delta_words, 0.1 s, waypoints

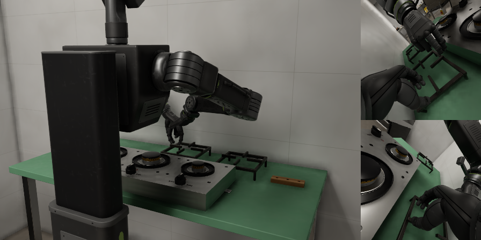R -23 417 1395, 0 100 -1, -80 0 60, 25, tips 13 20 104, 20 58 105, 5 58 105, -9 34 55, -18 32 50. L -39 423 1525, 0 100 0, -88 0 48, 25, tips 12 -21 105, 20 -58 105, 5 -58 105, -8 -34 55, -18 -33 50. Base. Camera 521, 0 22 97, 100 1 0

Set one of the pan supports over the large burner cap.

R right 107 down 7 away 12 ccw 8 open 1t500500500i500500500m500500500r500500500l500500500 L right 0 tipaway 0 open 1t500500500i500500500m500500500r500500500l500500500 B501499500
